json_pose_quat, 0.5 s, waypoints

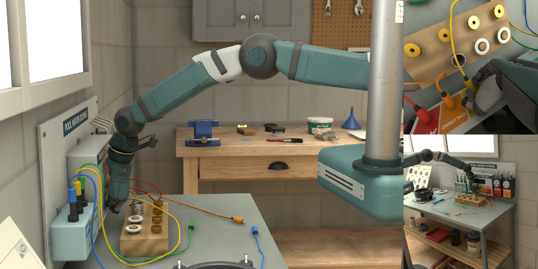R 479 610 82, 71 31 -63, -67 2 -74, 2, tips 18 34 106, 18 58 107, 6 45 63. Base. Camera -766 607 463, 97 -19 -17, -19 -98 0
{"arm": {"position": [0.479, 0.610, 0.082], "rotation": [0.390, -0.676, 0.600, -0.179], "gripper": 0.002, "thumb": [0.018, 0.034, 0.106], "index": [0.018, 0.058, 0.107], "middle": [0.006, 0.045, 0.063]}, "base": [0.000, 0.000, 0.000]}

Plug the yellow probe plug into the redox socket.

{"arm": {"position": [0.478, 0.609, 0.082], "gripper": 0.009, "thumb": [0.017, 0.028, 0.105], "index": [0.017, 0.063, 0.107], "middle": [0.006, 0.045, 0.062]}}
